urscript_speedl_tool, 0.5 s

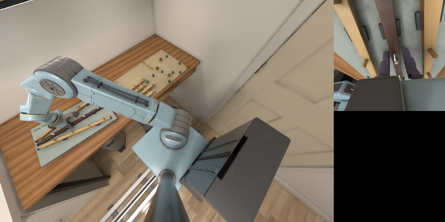R -575 635 208, 0 100 0, -63 0 78, 26. Base. Camera 1546, 0 90 44, 100 0 0

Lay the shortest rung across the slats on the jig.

speedl(in_tool([-0.047, -0.002, -0.092, 0.00, 0.00, -0.01]), a=5)
rq_move(162)
set_base([0.000, 0.000, 0.000])
